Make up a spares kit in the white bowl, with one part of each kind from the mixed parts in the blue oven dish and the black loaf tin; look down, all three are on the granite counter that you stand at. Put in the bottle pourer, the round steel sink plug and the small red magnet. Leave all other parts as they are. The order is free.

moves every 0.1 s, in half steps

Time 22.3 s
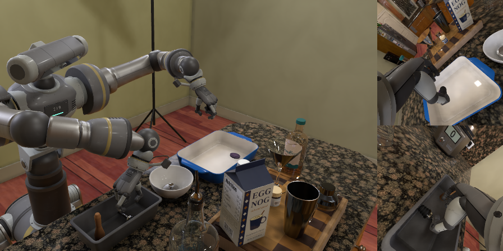C526 R461664435500600500439500420025t513513590i513566592m505536563r492534556l482533551e405595428 L521630525500600500426500567019t513482590i514439592m505463562r492467555l482467550e470600611

R502538500500522500500
R500520500500512500500
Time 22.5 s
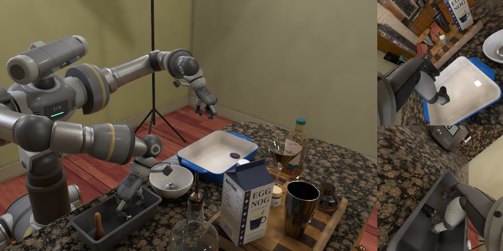C526 R461667435500600500434500425025t513513590i513566592m505536563r492534556l482533551e406599429 L521630525500600500426500567019t513482590i514439592m505463562r492467555l482467550e470600611

hold
hold
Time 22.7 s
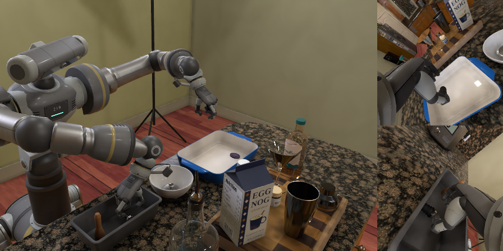C526 R461667435500600500433500425025t513513590i513566592m505536563r492534556l482533551e407599429 L520630525500600500426500567019t513482590i514439592m505463562r492467555l482467550e470600611

R504518501500504500500
R507536503500508500500
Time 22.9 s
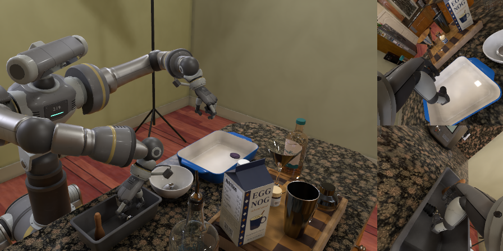C526 R461670436500600500432500427025t513513590i513566592m505536563r492534556l482533551e407600429 L520630525500600500426500567019t513482590i514439592m505463562r492467555l482467550e470600611

R507542503500506500500
R504536501
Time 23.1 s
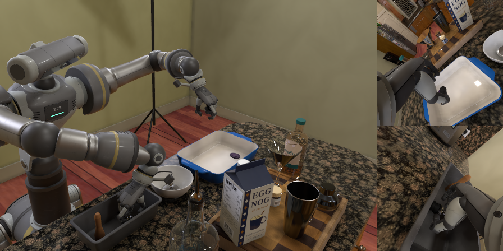C526 R462675436500600500430500428025t513513590i513566592m505536563r492534556l482533551e408604430 L521631525500600500426500567019t513482590i514439592m505463562r492467555l482467550e470600611

R500528500500502500500
R500522500
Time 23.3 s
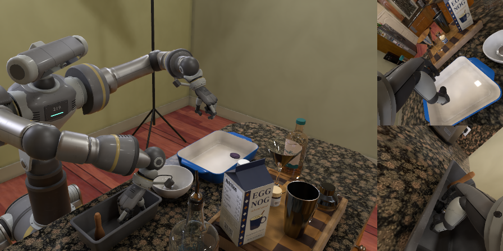C526 R462677436500600500430500429025t513513590i513566592m505536562r492534556l482533551e409606430 L520630525500600500426500567019t513482590i514439592m505463562r492467555l482467550e470600611

hold
hold
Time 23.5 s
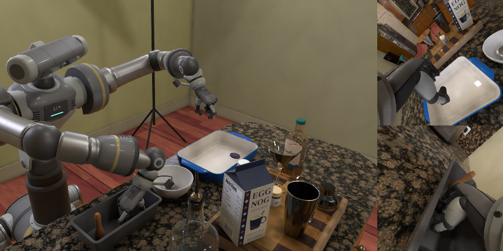C526 R462677436500600500430500429025t513513590i513566592m505536561r492534556l482533551e409606431 L520630525500600500426500567019t513482590i514439592m505463562r492467555l482467550e470600611

Rm500500502
hold
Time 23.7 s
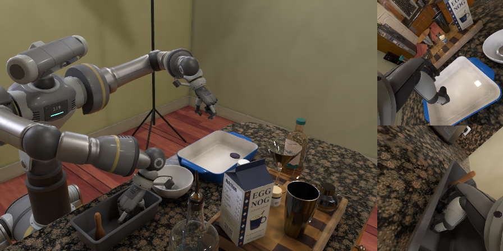C526 R462677436500600500430500429025t513513590i513566592m505536560r492534556l482533551e409606431 L520630525500600500426500567019t513482590i514439592m505463562r492467555l482467550e470600611

Ri500498500
Rt501504500i501495500
R500506500
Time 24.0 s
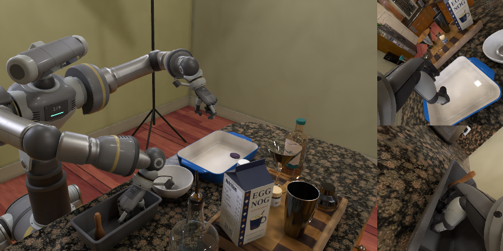C526 R462677436500600500430500429024t513514590i513564592m505536560r492534556l482533551e409606431 L520630525500600500426500567019t513482590i514439592m505463562r492467555l482467550e470600611

Ri501495500
Ri500495500
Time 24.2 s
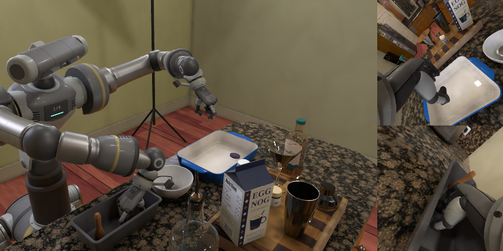C526 R462677436500600500430500429019t514517590i514561592m505536560r492534556l482533551e409606430 L520630525500600500426500567019t513482590i514439592m505463562r492467555l482467550e470600611

Rt500501500i500495500
Rt500502500i501495500
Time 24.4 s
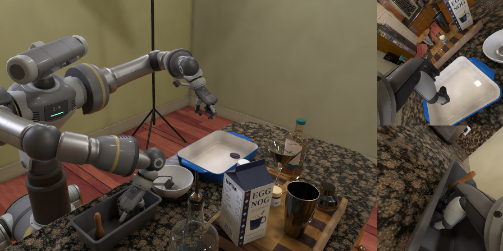C526 R462678436500600500430500429017t514517590i514558592m505536560r492534556l482533551e409606430 L520630525500600500426500567019t513482590i514439592m505463562r492467555l482467550e470600611

Rt500504500i500500499
Rt500504500
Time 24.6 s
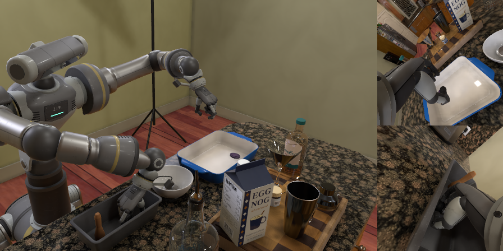C526 R462678436500600500430500429015t514519590i514557592m505536560r492534556l482533551e409606430 L520630525500600500426500567019t513482590i514439592m505463562r492467555l482467550e470600611

Rt500504500
Rt500504500
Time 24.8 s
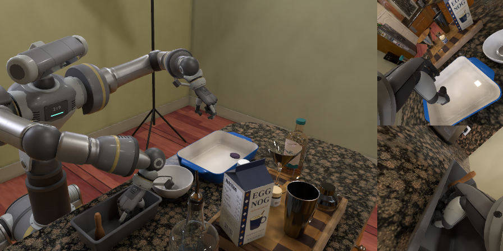C526 R462678436500600500430500429013t514522590i514558591m505536560r492534556l482533551e409606430 L520630525500600500426500567019t513482590i514439592m505463562r492467555l482467550e470600611

hold
Rt500501500
Ri500498499m500500501r500500499l500500499
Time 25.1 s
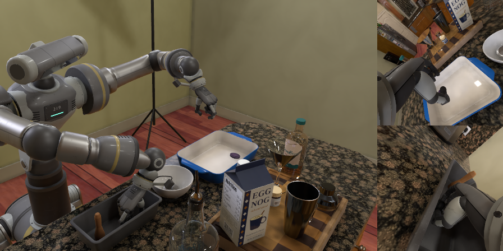C526 R462677436500600500430500429012t514523591i514559591m505536560r492534556l482533551e409606430 L520630525500600500426500567019t513482590i514439592m505463562r492467555l482467550e470600611

Rt501503499i501495499m500500499r500500497l500500498
Rt501504498i501494499m500500498l501500498
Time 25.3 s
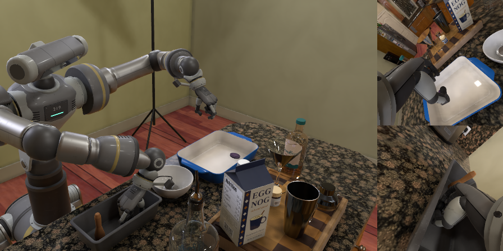C526 R462678436500600500430500429011t514523590i514557591m505536560r492534555l482533550e409606430 L520630525500600500426500567019t513482590i514439592m505463562r492467555l482467550e470600611

R500504502t501505498m500500498l501500498
R500496502t500505498m500500498r500500498l501500498
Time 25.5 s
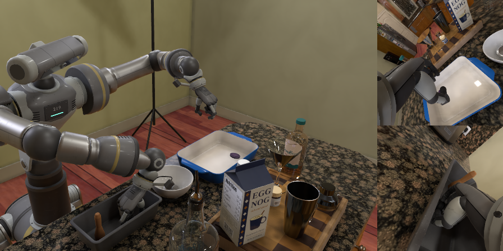C526 R462678436500600500430500429010t515523590i515556591m505537558r492534553l482533548e409606430 L520630525500600500426500567019t513482590i514439592m505463562r492467555l482467550e470600611

R500486502i501495499m500500497r500500498
R500474500t500504499i501496499r500500498l500500498
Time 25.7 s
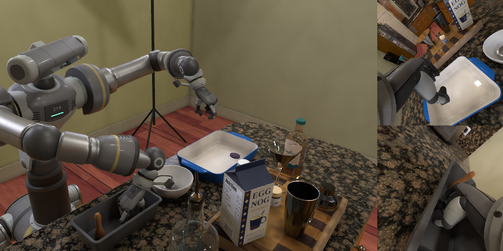C526 R462677436500600500430500429010t515524590i515557591m505537557r492534552l483533547e409606430 L521630525500600500426500567019t513482590i514439592m505463562r492467555l482467550e470600611

R500464500t500502499i500497499m500500498r500500498l500500498
R500458500i500498499
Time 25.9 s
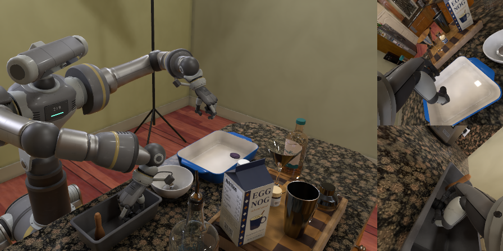C526 R462673436500600500430500429010t515524590i515556591m505537555r492533551l482533546e408603430 L520630525500600500426500567019t513482590i514439592m505463562r492467555l482467550e470600611

R500460500t500502499m500500501r500501499l500501499
R500474500
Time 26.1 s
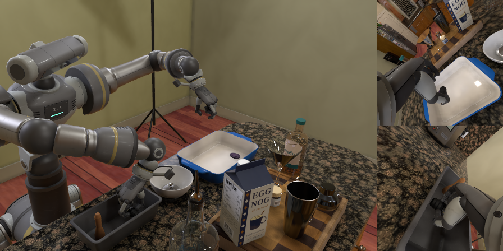C526 R462668436500600500430500429010t514523590i514556591m505537555r492534550l482533545e408601430 L520630525500600500426500567019t513482590i514439592m505463562r492467555l482467550e470600611

Rl500501500
hold
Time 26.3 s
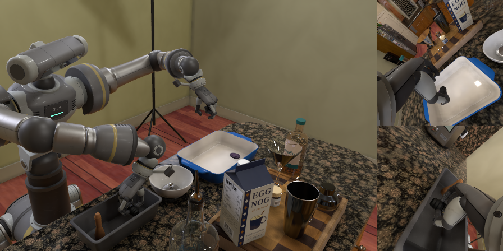C526 R462667436500600500430500429010t514523590i514556591m505537556r492534550l482534545e408600430 L520630525500600500426500567019t513482590i514439592m505463562r492467555l482467550e470600611

hold
R505474503503496497500e494478501
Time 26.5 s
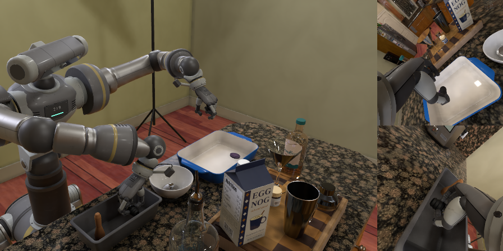C526 R462667436500600501430500428011t514523590i514557591m505537556r492534550l482534545e408600430 L521630525500600500426500567019t513482590i514439592m505463562r492467555l482467550e470600611

R511450514507492494500
R531454538510488491500
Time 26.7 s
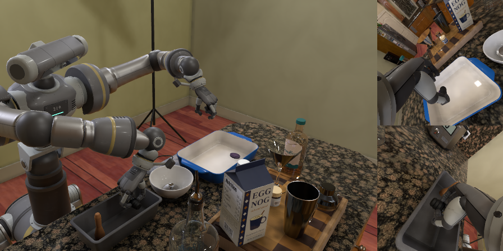C526 R464660438503600504433504426011t514523590i514557591m505537556r492534550l482534545e407596430 L520630525500600500426500567019t513482590i514439592m505463562r492467555l482467550e470600611

R551476562512486491500
R564490573512486491500
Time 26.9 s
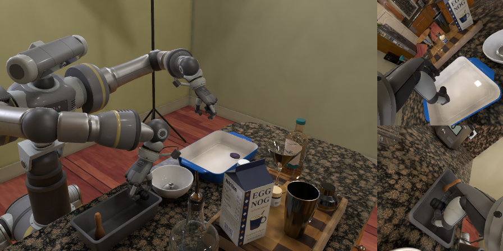C526 R471658446506599509437510423011t514523590i514557591m505537556r492534550l482534545e409596434 L521630525500600500426500567019t513482590i514439592m505463562r492467555l482467550e470600611

R565496577512488491500e542530548
R563498578512488491500t500502500m500500501e542548548
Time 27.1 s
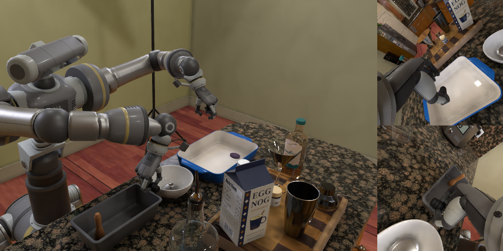C526 R478658455508599514441516421011t514523590i514557591m505537556r492534550l482534545e414599439 L520630525500600500426500567019t513482590i514439592m505463562r492467555l482467550e470600611

R565502575512488491500t500503500i500497499e540540558
R567502575510488491500t500504499m500500499e539524571
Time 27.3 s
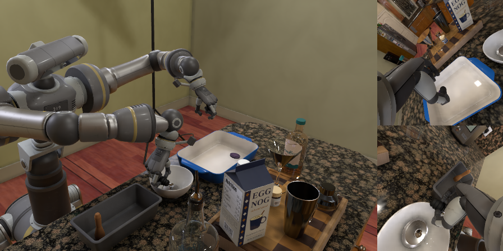C526 R485658463511598519445521419010t514523591i514556591m505537557r492534550l482534545e418603446 L521630525500600500426500567019t513482590i514439592m505463562r492467555l482467550e470600611

R565504577510486491500i500496499r499501499l500500499
R557520569512486491500t501505498i501495498m500500498l500501498
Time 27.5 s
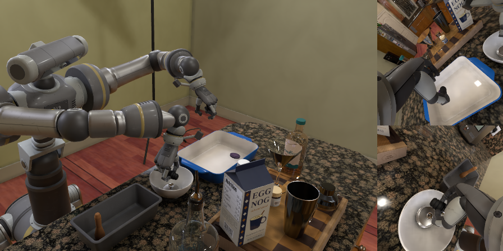C526 R492659471512597523451526417010t514524590i514556591m505537556r492535549l482534545e423605454 L521630525500600500426500567019t513482590i514439592m505463562r492467555l482467550e470600611

R548538555514486491500m500500498r500501498
R528554531510490491500e509542521
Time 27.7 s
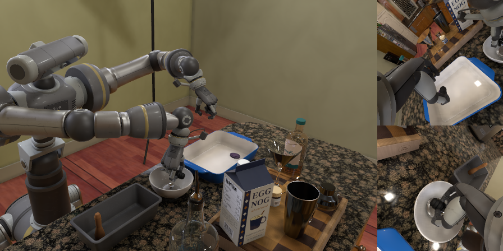C526 R497663477514595529456532416010t515524590i514556591m505537554r492535548l482535544e425609461 L521630525500600500426500567019t513482590i514439592m505463562r492467555l482467550e470600611

R509560510507494494500m500501498r500501498l500500499e501546494
R500550500t500503499i500497499m500501499r500500499
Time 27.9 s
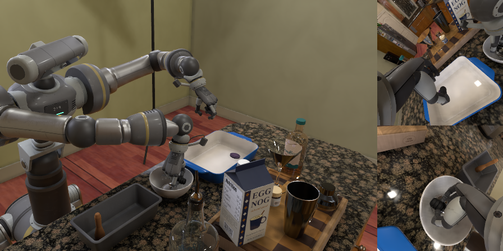C526 R497670477515594531457534416010t515524590i515556591m505537553r492536547l482535543e425614461 L521630525500600500426500567019t513482590i514439592m505463562r492467555l482467550e470600611

R500532498t500502499m500500501r500500501l500499501
R500514500m500500502r500499502l501499502
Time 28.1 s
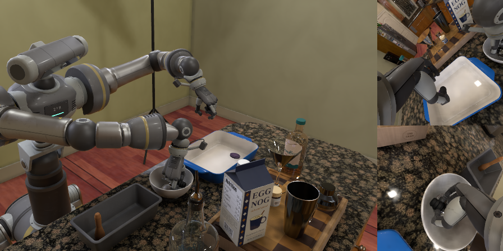C526 R497673477515594531458534416011t515523590i514556591m505537554r492535548l482534544e425616460 L521630525500600500426500567019t513482590i514439592m505463562r492467555l482467550e470600611

Rm500500503
Rt500503499m500500502
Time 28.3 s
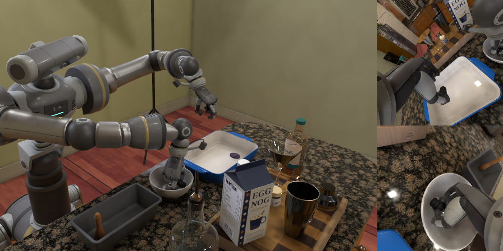C526 R497673477515594531457534416011t515523590i514556591m505537555r492535549l482534545e425616461 L520630525500600500426500567019t513482590i514439592m505463562r492467555l482467550e470600611

Rt500504499
R500500500i501496499m500500499
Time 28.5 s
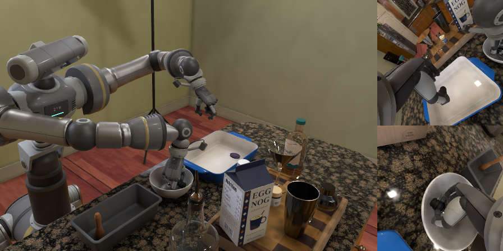C526 R497673477515594531457534416011t515523590i514556591m505537556r492535549l482534545e425616460 L521631525500600500426500567019t513482590i514439592m505463562r492467555l482467550e470600611

Rt500503499i500498499
Rm500500501
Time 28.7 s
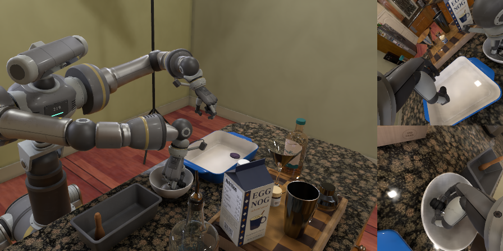C526 R497673477515594531458534416011t514523590i514556591m505537555r492535549l482534545e425616460 L520630525500600500426500567019t513482590i514439592m505463562r492467555l482467550e470600611

Rt500502500m500500501
Rt500501500i500499500
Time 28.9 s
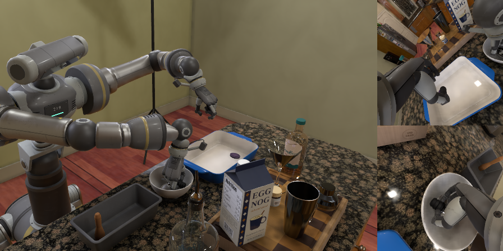C526 R497673477515594531458534416011t514523591i514556591m505537556r492535549l482534545e425616460 L521630525500600500426500567019t513482590i514439592m505463562r492467555l482467550e470600611

Rt500499500i500500501m500500499
Ri500501500
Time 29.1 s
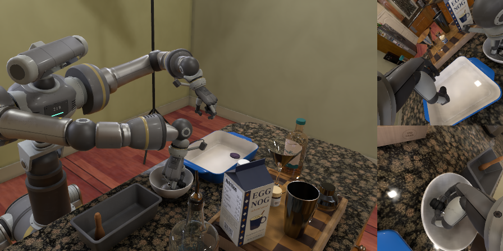C526 R497673477515594531458534416012t514522591i514557592m505537556r492535549l482534545e425616460 L520630525500600500426500567019t513482590i514439592m505463562r492467555l482467550e470600611

Rt500499500i500501500
Rt500499500i500502500
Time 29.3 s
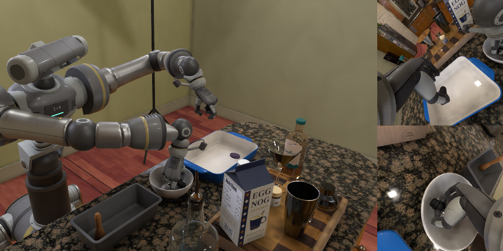C526 R497673477515594531457534416013t514522591i514558591m505537555r492535549l482534545e425616460 L521630525500600500426500567019t513482590i514439592m505463562r492467555l482467550e470600611

Rt500496500i500503500
Rt499495500i499504500
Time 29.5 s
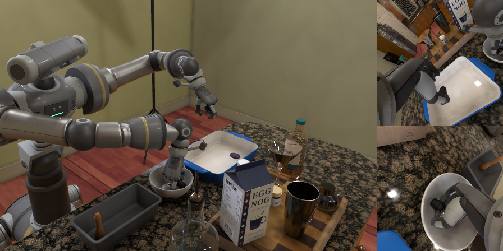C526 R497673477515594531457534416016t514520591i514559591m505537555r492535549l482534545e425616460 L521630525500600500426500567019t513482590i514439592m505463562r492467555l482467550e470600611

Rm500500502r500500501l500500501
Rm500500504r500499504l500499503
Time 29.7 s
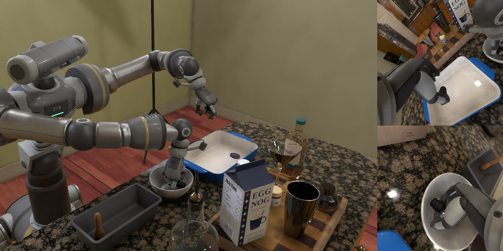C526 R497673477515594531457534416019t514517591i514561591m505537556r492535550l482534545e425616460 L521630525500600500426500567019t513482590i514439592m505463562r492467555l482467550e470600611

R500498500m500500505l500499503
R500480500m500500505r500499504l500499503
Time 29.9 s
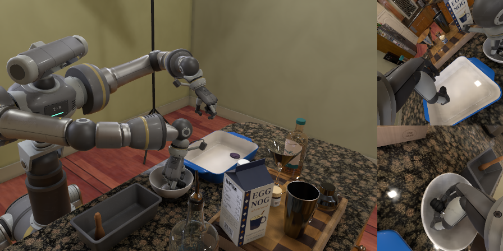C526 R497672477515594531457534416020t513517591i514562591m505537560r492534553l482533548e425616460 L521630525500600500426500567019t513482590i514439592m505463562r492467555l482467550e470600611

R500460500r500500502
R500442500r500500502
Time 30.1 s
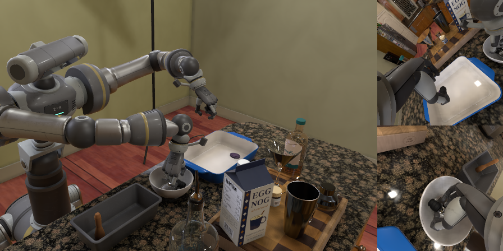C526 R497667477515594531457534416020t513517591i514562591m505537562r492534554l482533549e425614460 L521630525500600500426500567019t513482590i514439592m505463562r492467555l482467550e470600611

R498430499l500500501
R489418496
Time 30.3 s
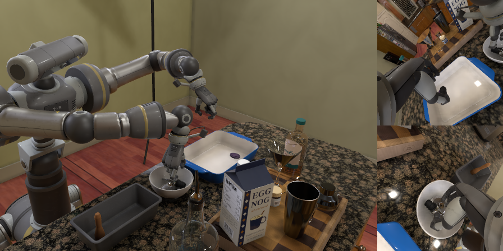C526 R497659477515594531457534416020t513517591i514562591m505537562r492534555l482533549e425610460 L521630525500600500426500567019t513482590i514439592m505463562r492467555l482467550e470600611

R475412491
R458418485
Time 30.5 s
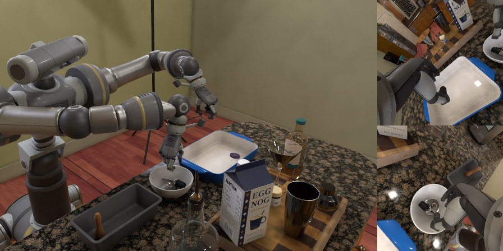C526 R493649476515594531457534416020t513517591i514562591m505537562r492534555l482533550e423604457 L521630525500600500426500567019t513482590i514439592m505463562r492467555l482467550e470600611

R444430480e465450436
R448446481e465450447
